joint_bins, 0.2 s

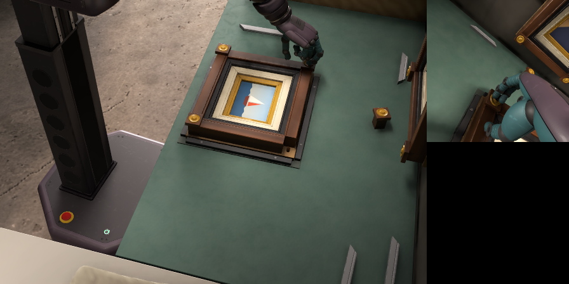R joints 11 66 34 103 42 -34 -58, 569 144 77, 2 1 -100, 99 11 2, 42, tips 15 17 124, 24 75 125, 6 74 124, -10 41 66, -21 39 59. Torso joints 852. Base. Camera 787 -995 1043, -25 61 -75, 93 38 0

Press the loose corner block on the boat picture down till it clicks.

128 128 128 128 128 128 128 120 128 128 128 127 128 128 128 129 129 128 128 128 128 128 128 128 128 128 128
